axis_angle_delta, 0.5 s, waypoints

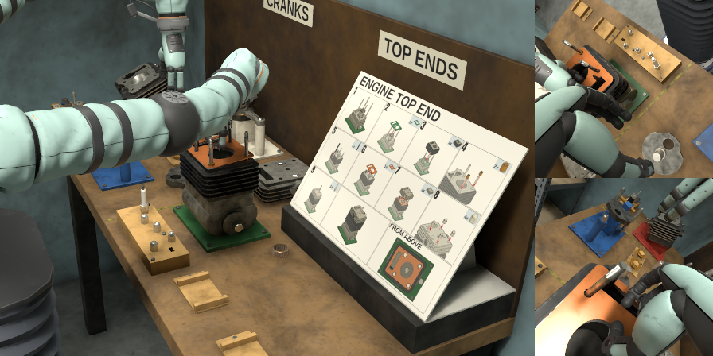R 553 145 943, -4 -2 -100, 0 100 -2, 11, tips 14 23 91, 15 55 92, 5 37 53. L 517 305 1032, -2 44 -90, 2 90 44, 48, tips 13 -9 105, 20 -70 105, 5 -70 105. Base. Camera 71 -991 1477, 42 79 -44, 89 -46 2

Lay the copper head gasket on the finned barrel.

right position: 0.1 -0.1 -0.2; rotation: -0.10 -0.37 -0.92 0.9; gripper: 0.0; thumb: 0.0 0.8 -0.4; index: 0.1 -0.9 -0.4; middle: 0.0 0.0 0.1
left position: 0.0 0.0 0.0; gripper: 4.8; thumb: 0.0 0.0 0.0; index: 0.0 0.0 0.0; middle: 0.0 0.0 0.0
base: 0.0 0.0 0.0
